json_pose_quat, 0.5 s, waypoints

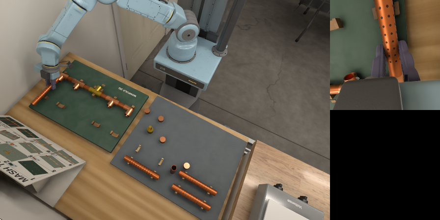R 590 -415 47, 42 0 -91, -1 -100 0, 20. Base. Camera 873 254 883, -45 -17 -88, -46 89 7
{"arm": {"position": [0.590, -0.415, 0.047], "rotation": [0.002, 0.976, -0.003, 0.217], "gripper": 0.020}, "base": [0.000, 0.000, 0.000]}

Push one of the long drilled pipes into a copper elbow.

{"arm": {"position": [0.591, -0.415, 0.041], "rotation": [0.005, 0.977, -0.006, 0.215], "gripper": 0.000}}
